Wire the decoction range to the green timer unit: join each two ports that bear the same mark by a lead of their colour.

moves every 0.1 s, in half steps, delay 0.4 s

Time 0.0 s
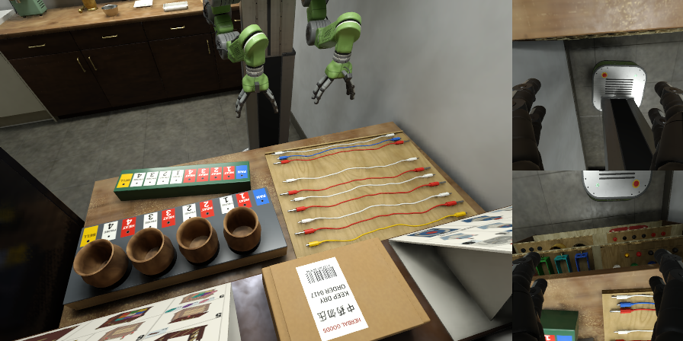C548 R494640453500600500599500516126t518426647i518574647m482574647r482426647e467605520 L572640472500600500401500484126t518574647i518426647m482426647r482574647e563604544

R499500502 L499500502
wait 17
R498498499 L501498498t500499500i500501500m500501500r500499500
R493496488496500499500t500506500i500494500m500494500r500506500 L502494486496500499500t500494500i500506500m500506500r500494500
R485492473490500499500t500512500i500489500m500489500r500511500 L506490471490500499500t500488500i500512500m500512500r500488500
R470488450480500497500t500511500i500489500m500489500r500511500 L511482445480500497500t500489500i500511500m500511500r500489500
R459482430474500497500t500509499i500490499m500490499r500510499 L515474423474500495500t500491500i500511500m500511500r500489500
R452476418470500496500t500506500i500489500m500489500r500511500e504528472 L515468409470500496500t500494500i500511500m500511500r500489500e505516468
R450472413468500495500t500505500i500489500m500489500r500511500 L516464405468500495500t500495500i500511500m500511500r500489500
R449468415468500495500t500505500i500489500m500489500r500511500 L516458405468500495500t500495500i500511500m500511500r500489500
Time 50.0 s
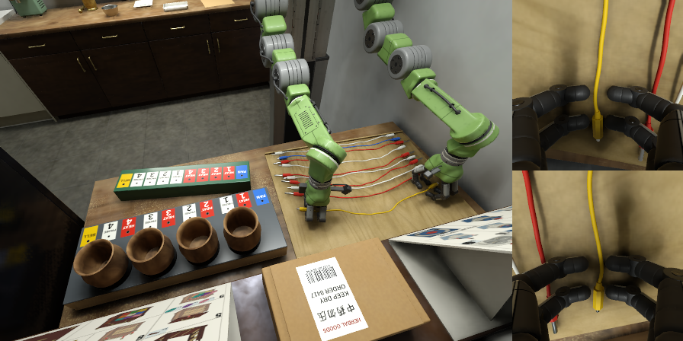C548 R538670356500600500493500400016t518484630i518516630m482516630r482484630e522595431 L636670374500600500457500590016t518516630i518484630m482484630r482516630e620596449

Rt500504500i500495500m500495500r500505500 Lt500496500i500505500m500505500r500495500
Rt500503500i500495500m500495500r500505500 Lt500497500i500505500m500505500r500495500
Rt500503500i500495500m500500499r500500499 Lt500497500i500505500m500499500r500501500
Rt500504500i500495500r500500499 Lt500497500i500505500m500499500r500501500
Rt500504500i500495500 Lt500496500i500505500
Ri500495500 Li500505500
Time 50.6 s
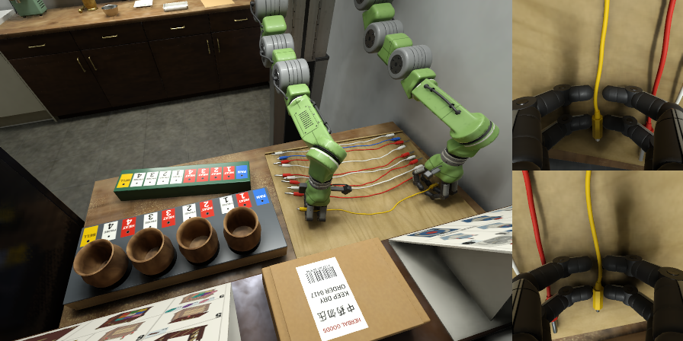C548 R538670356500600500493500400007t518489631i518512631m482513631r482487631e523595431 L636670374500600500457500590006t518511630i518489631m482487631r482513631e620596449

Rt500504500i500494500 Lt500496500i500505500
Rt500504499 Lt500496500i500501500
Rt500505499i500493499 Lt500496496i500508495m500507496r500493496
Rt500505496i500491494m500493496r500508496 Lt500487489i500523483m500522485r500478485
Rt500514488i500477482m500478486r500522486 Lt500479481i500533469m500532473r500468473
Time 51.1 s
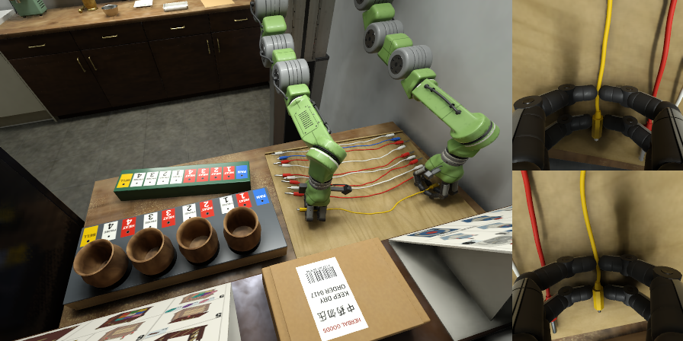C548 R538670355500600499493499400001t518492631i518509631m482514630r482487630e522595431 L636670374500600499457500590000t518508631i518492631m482487631r482514631e620596449

Rt500522480i500467468m500468474r500532473 Lt500478480i500534467m500533470r500467471
Rt500522480i500467467m500467471r500533470 Lt500480483i500531471m500532473r500468473
Ri500468469m500468472r500532472 L498500506
R498496506t500521482i500468470r500532473 L498496506i500531470
R498490506 L498488506t500480483i500532470
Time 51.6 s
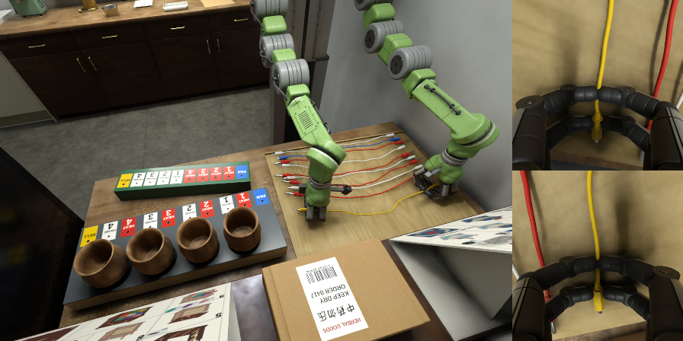C548 R538671355500600500493500400000t518495628i518505629m482511628r482489628e522595431 L636671374500600500457500590000t518504628i518496628m482490628r482511628e620596449

R498474506e499496502 L498472506
R500456506i500468469e500496500 L499456504
R504440509499502498500e501498498 L496440501496498501500e499484502
R510432515498502493500 L490432499493498504500
R522426527494502484500 L480426490487494511500
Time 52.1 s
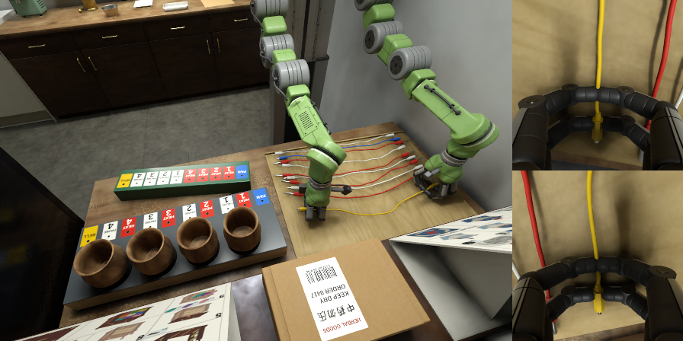C548 R538670356500600500493500400000t518496628i518505628m482511628r482490628e522595431 L636670374500600500457500590000t518504628i518495628m482490627r482511628e620596450

R533422536491504474500 L470420481479492517500
R542416543488504468500 L465418478473490522500
R543414545488504468500 L463414477473490523500
R543410545488504468500 L465412476473488522500
R543410545488504468500 L468410474473488522500
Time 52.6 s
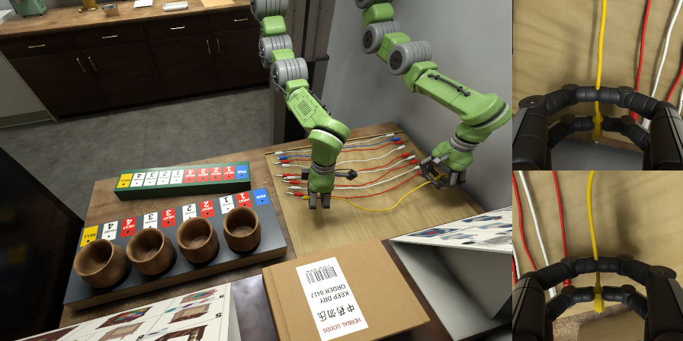C548 R542653359508600496491497400000t518496628i518505628m482511628r482490628e521596439 L633653372495600492454505589000t518504628i518495628m482490627r482511628e619593454

R540408542490504468500 L472408475473490522500
R536406541490504468500 L475406478473490522500
R534402541490504468500 L476404481474490520500
R532402540490504468500 L478404481476490520500e505494505
R528400539490504470500 L482400482474492520500
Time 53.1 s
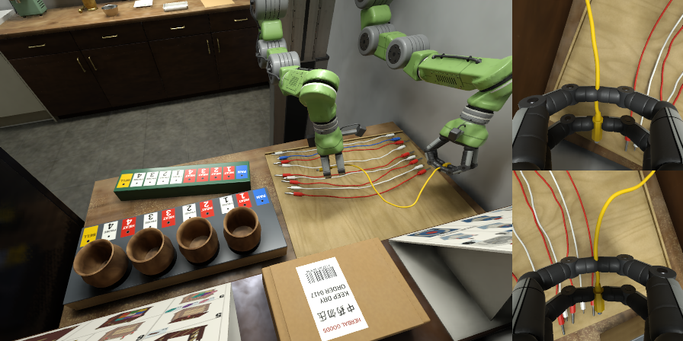C548 R553631370535592484485488402000t518496628i518505628m482511628r482490628e517597453 L623630364479592467443516581000t518504628i518495628m482490627r482511628e619590459

R526402541490504470500 L484402483476492518500
R524400540491502473500 L485400485476492518500
R521406537491502474500 L489406489476492518500
R515424529491502479500 L492426492482492514500
R509450521496502484500 L493448496487496509500
